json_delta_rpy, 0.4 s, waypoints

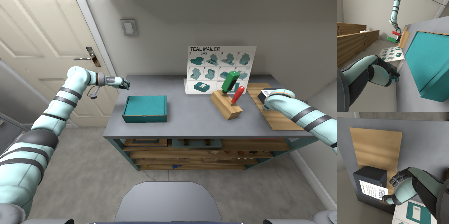R 558 -567 110, 76 -64 -9, -7 6 -100, 35, tips 12 15 104, 18 63 105, 4 63 106. L 610 228 149, 44 -32 -84, -4 93 -37, 0, tips 11 -36 104, 19 -42 105, 3 -42 105. Base. Head 0 46. Camera 117 -1 547, 63 0 -78, 0 -100 0

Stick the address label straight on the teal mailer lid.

{"right": {"position": {"x": 43.8, "y": 3.1, "z": -24.8}, "rotation": {"roll": 0.3, "pitch": -0.2, "yaw": 0.0}, "thumb": {"thumb_x": 0.1, "thumb_y": -0.3, "thumb_z": 0.0}, "index": {"index_x": 0.0, "index_y": 0.1, "index_z": 0.0}, "middle": {"middle_x": 0.0, "middle_y": -0.2, "middle_z": 0.3}}, "left": {"position": {"x": 0.0, "y": 0.1, "z": 0.0}, "rotation": {"roll": -0.1, "pitch": 0.0, "yaw": 0.0}, "thumb": {"thumb_x": 0.0, "thumb_y": -2.3, "thumb_z": -0.7}, "index": {"index_x": -0.4, "index_y": 1.9, "index_z": -0.5}, "middle": {"middle_x": 0.2, "middle_y": 0.8, "middle_z": 0.2}}, "base": {"forward": 0.1, "left": -0.2, "turn_left": 0.0}, "head": {"pan": 0.1, "tilt": 0.0}}
